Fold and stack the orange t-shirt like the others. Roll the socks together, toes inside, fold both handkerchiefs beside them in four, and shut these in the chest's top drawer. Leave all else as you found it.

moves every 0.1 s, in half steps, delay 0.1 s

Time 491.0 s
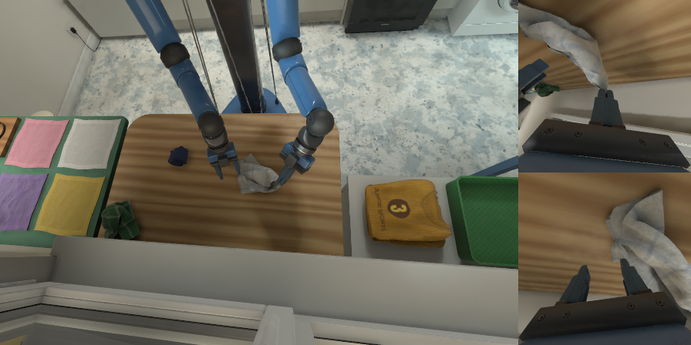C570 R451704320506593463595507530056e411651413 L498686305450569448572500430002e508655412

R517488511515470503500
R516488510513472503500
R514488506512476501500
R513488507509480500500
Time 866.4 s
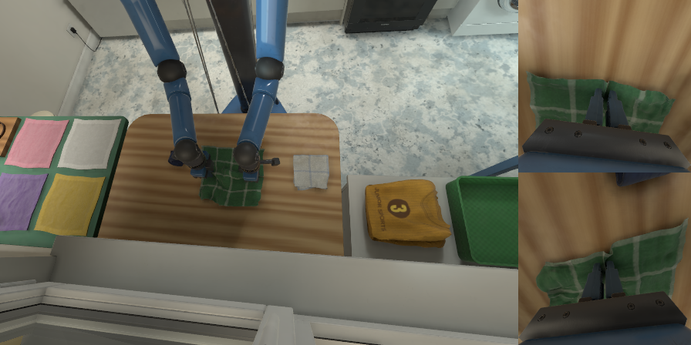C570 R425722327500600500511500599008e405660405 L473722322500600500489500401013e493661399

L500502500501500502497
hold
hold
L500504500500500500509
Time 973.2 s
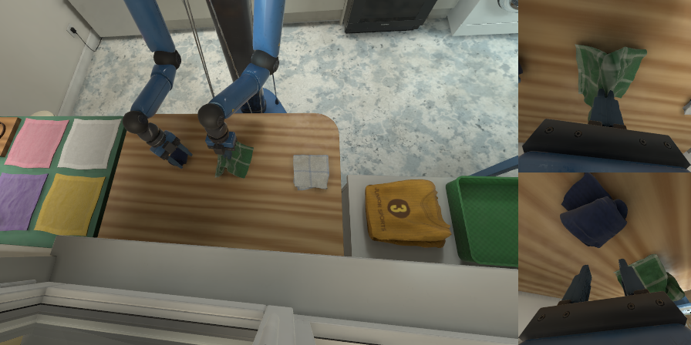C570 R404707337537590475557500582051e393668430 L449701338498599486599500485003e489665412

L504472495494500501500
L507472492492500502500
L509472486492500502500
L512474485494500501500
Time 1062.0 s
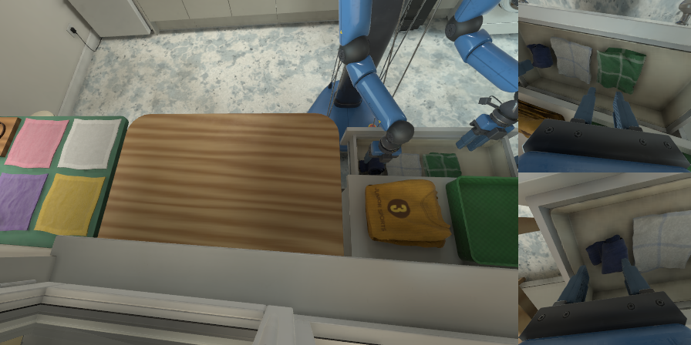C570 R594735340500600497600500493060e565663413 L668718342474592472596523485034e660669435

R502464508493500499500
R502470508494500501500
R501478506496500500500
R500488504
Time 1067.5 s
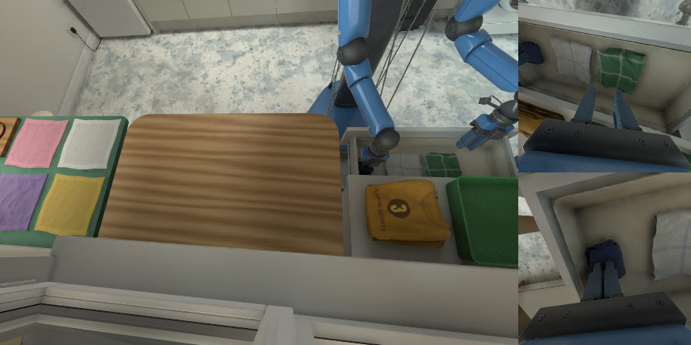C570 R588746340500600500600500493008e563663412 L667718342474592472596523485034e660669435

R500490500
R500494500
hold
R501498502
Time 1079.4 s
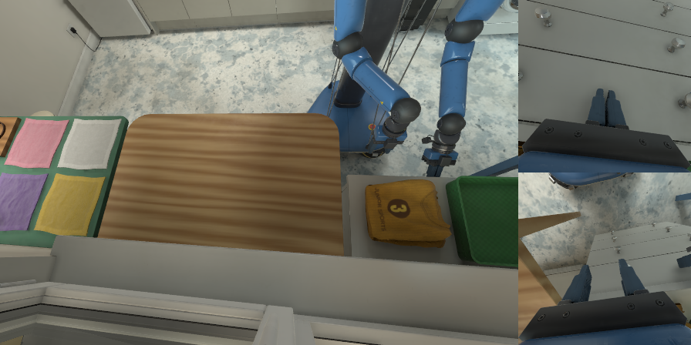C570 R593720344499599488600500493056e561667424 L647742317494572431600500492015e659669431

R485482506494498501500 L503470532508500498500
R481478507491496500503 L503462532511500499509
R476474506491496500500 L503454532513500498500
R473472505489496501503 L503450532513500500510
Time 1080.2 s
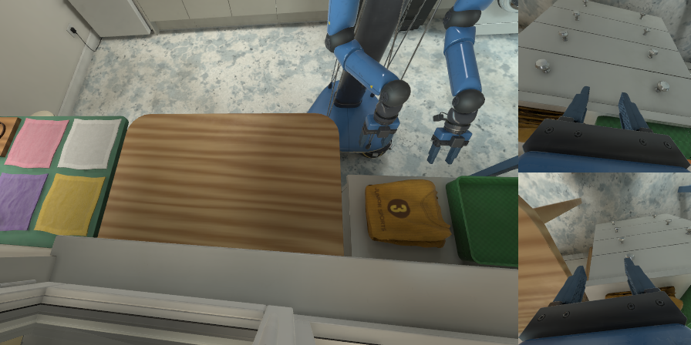C570 R583710346500597475600500498069e556669434 L648724332495582443600500492056e660669444

R476470506488494499500 L501444524511500499500
R475470504488494499500 L502444521511500499506
R476470506491494500500 L501444520509500500500
R478468505491494500505 L501444515506500499506
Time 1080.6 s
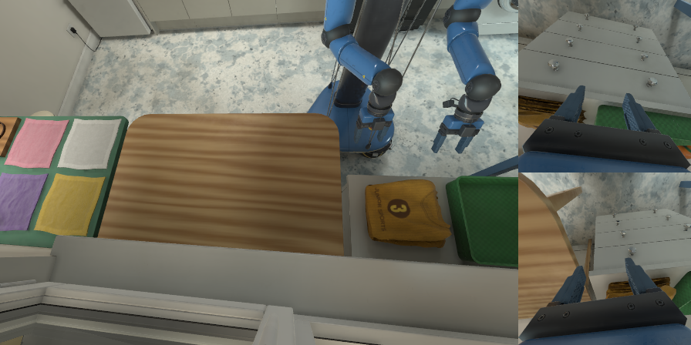C570 R578703348501594467600500503072e553669440 L648712337496587451600500492069e660669445

R479470504490494498500 L501444511504500500500
R481470503488494499500 L501448511504500500504
R481474503491496500500 L501454511504500500500
R484478504494496501503 L500460509504500500500
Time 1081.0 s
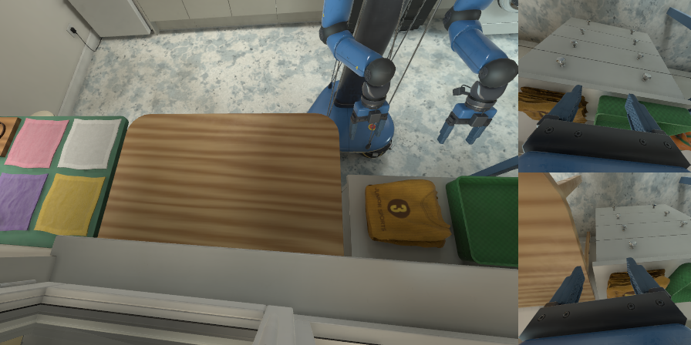C570 R573696349503592460600500507077e552669445 L649700340496589454600500492079e660669444

R488484504496496500500 L500470504
R492488502 L500478504502500499500
R496494500498500501500 L501488502
L500496500
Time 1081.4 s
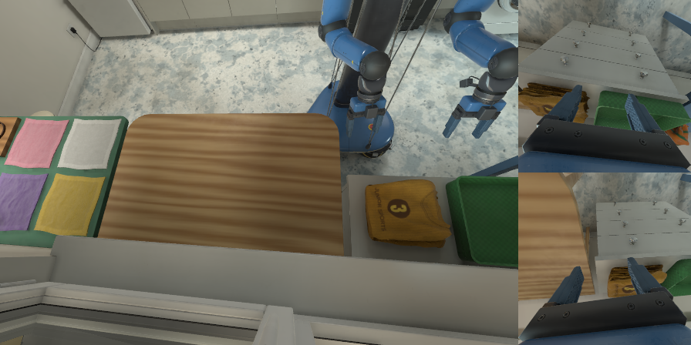C570 R570692349504590457600500510080e551669447 L649693342496590456600500492079e660669442

hold
hold
hold
hold
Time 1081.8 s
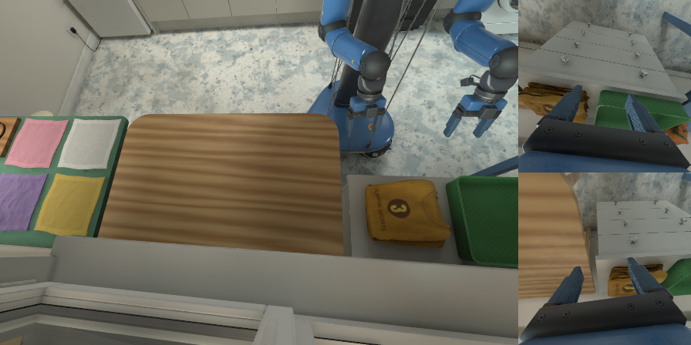C570 R570692349504590456600500510080e551669447 L649692342497590456600500492079e660669441

hold
hold
hold
hold
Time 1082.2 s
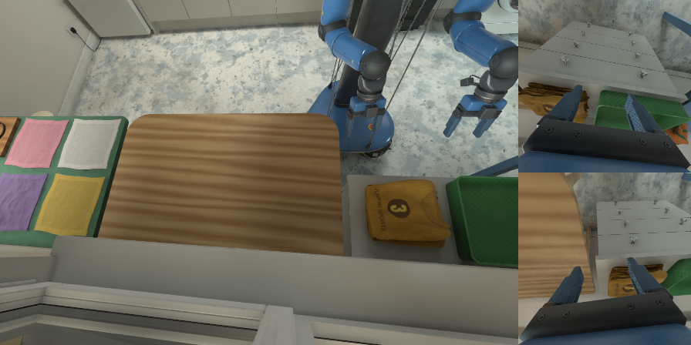C570 R570692349504590456600500510080e551669447 L649692342496590456600500492079e660669441

done
